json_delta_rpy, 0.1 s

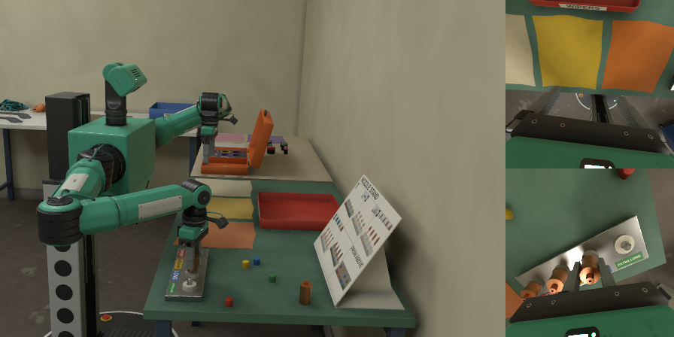R 412 -380 61, -1 0 -100, -18 -98 0, 32. L 351 181 239, 0 0 -100, 0 -100 0, 110. Base. Camera 684 -1715 713, -8 96 -26, 99 10 5

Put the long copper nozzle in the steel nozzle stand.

{"right": {"position": {"x": 0.0, "y": 0.3, "z": -2.8}, "grip": 0.01}}
